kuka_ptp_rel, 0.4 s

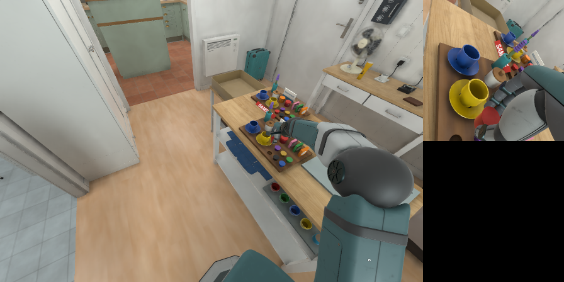R joints -34 41 85 15 0, 615 398 932, 3 2 -100, 82 56 4, 22, tips 16 27 125, 21 65 126, 4 65 126. Torso joints 598. Base. Head 46 49. Camera -5 229 1547, 46 47 -75, 72 -70 0

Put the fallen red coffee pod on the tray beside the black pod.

PTP_REL {A1 0.18, A2 0.81, A3 0.95, A4 -2.05, A5 -0.45}
GRIP(7.7)
SET_base({forward 0.0, left 0.0, turn_left -0.05})
